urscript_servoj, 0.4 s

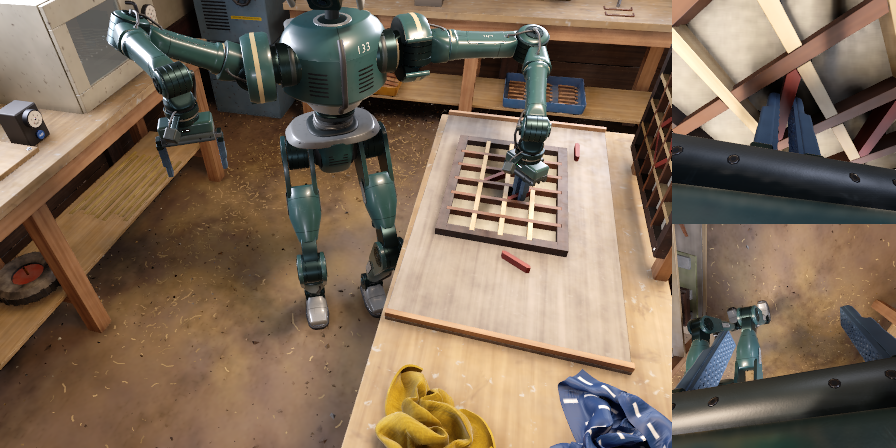R joints -8 118 17 110 -61 87 -155, 370 -388 1071, 0 0 -100, 0 -100 0, 110. L joints 91 80 -110 105 -95 72 -50, 386 428 830, 0 0 -100, -97 -26 0, 11. Torso joints 363. Base. Camera 1356 -236 1715, -74 12 -67, 20 98 -5
servoj([-0.1461, 2.0652, 0.2909, 1.9147, -1.0712, 1.5166, -2.7012]) # right
rq_move(0) # right
servoj([1.5892, 1.4045, -1.9136, 1.8335, -1.6592, 1.2567, -0.8657]) # left
rq_move(230) # left
set_torso([0.363])
set_base([0.000, 0.000, 0.0000])

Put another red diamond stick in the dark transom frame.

servoj([1.5859, 1.4046, -1.9153, 1.8339, -1.6616, 1.2506, -0.8643]) # left
rq_move(205) # left
set_base([0.000, 0.000, -0.0001])
